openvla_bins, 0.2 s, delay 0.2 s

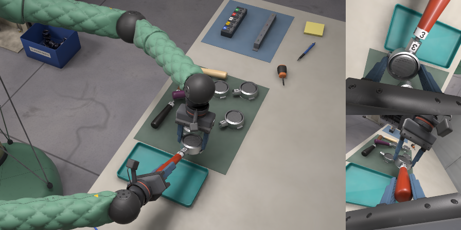R -18 153 1346, 52 -40 75, 74 -22 -63, 29. L 60 83 1449, -8 76 65, -93 -29 22, 69. Camera 1291, -3 -64 -77

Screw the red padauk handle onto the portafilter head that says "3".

128 128 128 175 91 197 42 128 128 128 128 128 128 136
